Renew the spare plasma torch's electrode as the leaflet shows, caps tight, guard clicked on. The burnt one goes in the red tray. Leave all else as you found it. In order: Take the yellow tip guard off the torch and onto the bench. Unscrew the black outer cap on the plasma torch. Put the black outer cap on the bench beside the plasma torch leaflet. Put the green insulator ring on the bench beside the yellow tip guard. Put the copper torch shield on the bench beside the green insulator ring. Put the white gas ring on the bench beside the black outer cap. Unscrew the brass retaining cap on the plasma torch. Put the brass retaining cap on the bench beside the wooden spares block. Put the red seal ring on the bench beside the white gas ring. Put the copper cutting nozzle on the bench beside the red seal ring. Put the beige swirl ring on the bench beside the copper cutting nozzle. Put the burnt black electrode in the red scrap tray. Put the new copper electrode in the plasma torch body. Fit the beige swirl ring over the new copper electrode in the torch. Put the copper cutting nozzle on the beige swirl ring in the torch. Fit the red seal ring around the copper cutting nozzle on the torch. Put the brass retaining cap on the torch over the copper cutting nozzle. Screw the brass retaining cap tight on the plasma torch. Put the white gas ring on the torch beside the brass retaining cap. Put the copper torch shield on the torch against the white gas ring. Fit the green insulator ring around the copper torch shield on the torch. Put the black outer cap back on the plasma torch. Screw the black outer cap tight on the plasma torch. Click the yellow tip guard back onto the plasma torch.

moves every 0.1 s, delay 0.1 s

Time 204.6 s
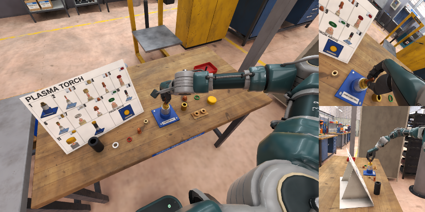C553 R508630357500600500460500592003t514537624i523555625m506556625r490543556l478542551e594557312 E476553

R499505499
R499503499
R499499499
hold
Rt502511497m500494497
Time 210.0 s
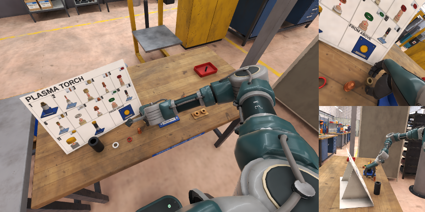C553 R482660346500600500459500591032t514523625i524570625m506570625r490540566l479539560e568575325 E476553

hold
hold
Rt501507500i500495500m500495500
hold
Rt500507500i500495500m500495500
Rt500506500i500495500m500494500
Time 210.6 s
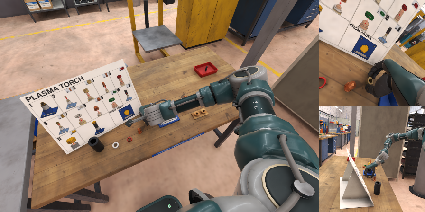C553 R482660346499600500459500591022t515528625i524566625m506566625r490540566l479539560e568575325 E476553

Rt500505500i500495500m500495500
Rt500506500i500495500m500494500
Rt500504499i500499500m500498499
Rt501508497i499498499m500497498r500501499l500500499
Rt501511496i499497498m500496497r500500497l500500497
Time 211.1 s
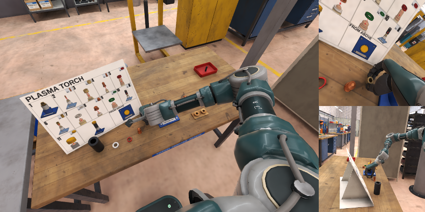C553 R482660346499600500459500591016t515531625i524563626m507562626r490540566l479539560e568575325 E476553

hold
Ri499494498m499494498r500500497
Rr500500497l501501498
Rr500500497l501501498
hold
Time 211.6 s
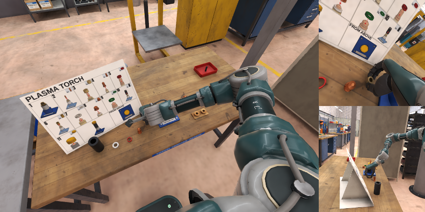C553 R482660346499600500459500591015t515532624i523562625m506562625r490540562l479540556e568575325 E476553

Ri500495499r500500497l500500498
R501496499
R503489500
R505479501t500510497i499495499r500501498l500501498
R508468502
R510459503e517476497
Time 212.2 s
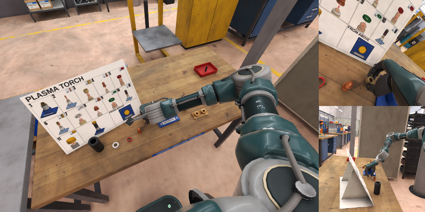C553 R483656346499600500459500591015t515532624i524562625m506562625r491540558l479540553e570572325 E476553

R513451504500501499500r499501499l500501499e519470496
R513447504
R514445504
R518448506r500502499
R525454509
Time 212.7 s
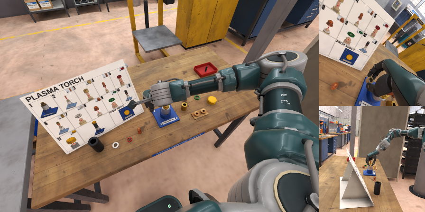C553 R490631349500600500460500592015t515532624i524562626m506562625r490541556l478542551e580559322 E476553

R531469511
R536489513e531493476
R532506512e524498480
R521514508
R510514503
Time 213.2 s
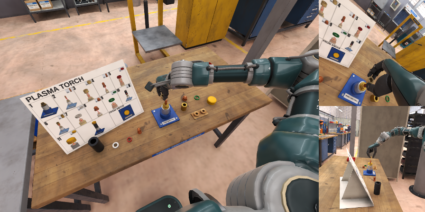C553 R506620356500600500460500592015t515532624i524562626m506562625r490543556l478542551e595554311 E476553

R503509500
hold
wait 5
R499500499
R499500498
R499502498
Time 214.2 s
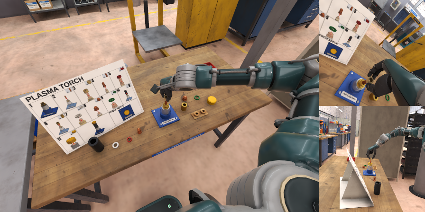C553 R508624356500600500460500592015t515532624i524562626m506562625r490543556l478542551e596555310 E476553

R499503498
R499505498
R499505498
R499505499
R499505499
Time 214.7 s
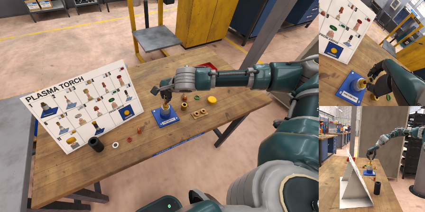C553 R508626356500600500460500592015t515532624i524562626m506562625r490543556l478542551e595556311 E476553

R500505499
R500504498
R500504498t500510498i499494498m501495498
R499505498
R499505499
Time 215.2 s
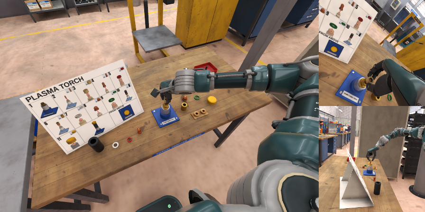C553 R508628356500600500460500592015t515532625i524562625m506562625r490543556l478542551e595557311 E476553

R499505499
R500505499
R500505498
R500504498
R499504499t502510497
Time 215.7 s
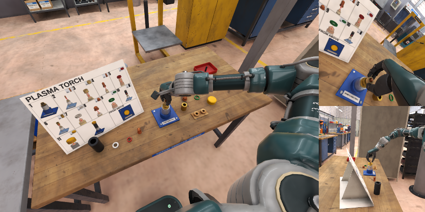C553 R508631356500600500460500592015t514532625i524561625m507562625r490543556l478542551e594557311 E476553

R499504499
hold
hold
hold
hold
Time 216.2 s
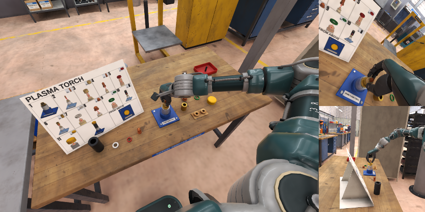C553 R508633356500600500460500592016t514531625i524562625m507562625r490543556l478542551e594558312 E476553

Rt501505499i499498499m500497499
Rt500501500i500500501m500499500
Rt500499500i500501500m500501500
Rt500498500i500501500m500502500
Rt500498500i500502500m500502500
Rt500497500i500503500m500503500
Rt500492500i500508500m500508500r500498504l500498502
Rm500506500r500499504l500499503
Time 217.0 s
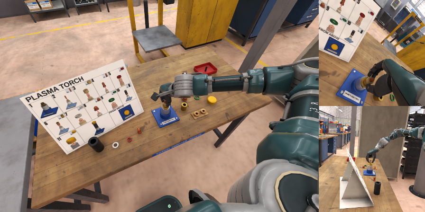C553 R508633356500600500460500592022t514528625i524565626m507566626r490543556l478542551e594558312 E476553

Rt501495500r500498507l501498505
Rm499501500l500499503
Rr500500504
Rr500500502l500500502
Rt500501500r500500502
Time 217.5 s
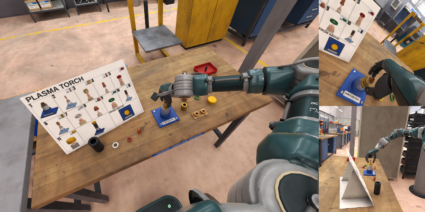C553 R508633356500600500460500592034t515522625i524571626m506571626r490541564l478540557e594558312 E476553

hold
Rr500500502l500500502
R500498498
R500494498
R499488499r500499500l501499501
R499479499
R499470498
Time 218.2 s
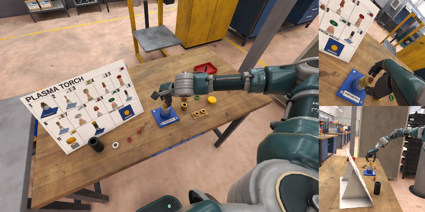C553 R508630356500600500460500592033t515523625i524571626m506571626r490541566l478539559e594557311 E476553

R492466493e501489500
R480469484e492490508
R468484477e482494516
R463505473e473501523
R463524473
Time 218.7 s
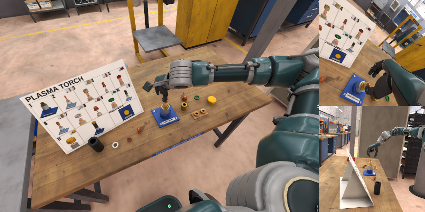C553 R501617351500600500460500592033t515523625i524571626m506571626r490540566l479539560e592553314 E476553

R466535475
R468540476
R470542476
R471540477
R473535479501499500500e467524510
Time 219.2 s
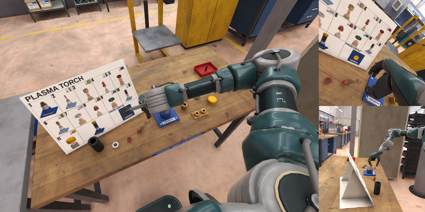C553 R483636337500600500460501592033t515523625i524571626m506571626r490540566l479539560e570565326 E476553

R479529484e473520506
R485523488e482516503
R492517492e490511501
R497508497
R499502499
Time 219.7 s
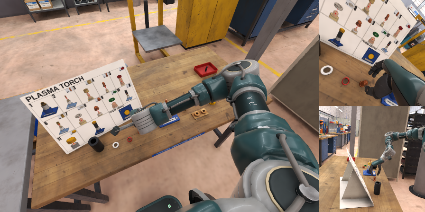C553 R475649331501600500459500591033t515523625i524571626m506571626r490540566l479539560e561572328 E476553

hold
hold
R499500499
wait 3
R501504498t500502500i500498500m500498500
R501510498
R501516498
